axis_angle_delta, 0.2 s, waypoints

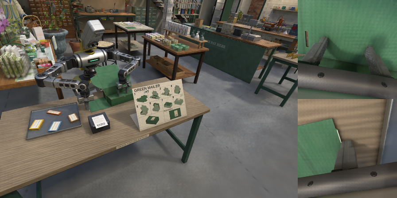R 438 -271 14, 0 -3 -100, -17 -98 3, 0. L 436 77 15, -6 1 -100, -15 -99 0, 75. Base. Camera 1441 -653 806, -56 61 -56, 70 71 7

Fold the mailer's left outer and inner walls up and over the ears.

right position: 0.2 0.8 1.3; rotation: 0.88 -0.03 0.48 0.7
left position: 0.0 0.1 -1.4; rotation: 0.25 0.92 0.30 0.7; gripper: 7.5
base: 0.0 0.0 0.0
